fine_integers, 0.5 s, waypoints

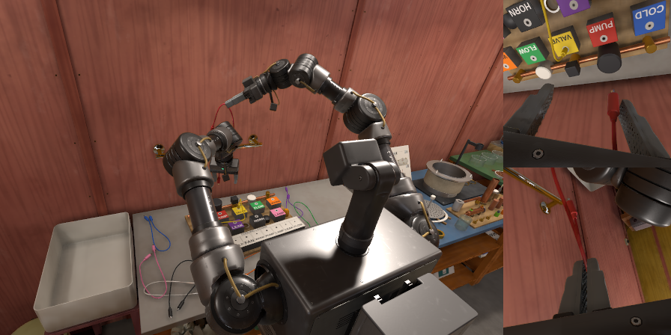R 662 39 602, 36 76 -54, -90 43 0, 3. L 688 34 265, 33 -19 -93, 50 87 0, 75. Camera -231 407 922, 76 -41 -51, -43 -90 7
66249,3865,60236,-11858,18753,6437,307,68834,3444,26499,7097,26699,-1455,7453

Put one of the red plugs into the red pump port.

66264,3884,60255,-11851,18743,6426,0,68893,3441,26446,7098,26703,-1461,1206
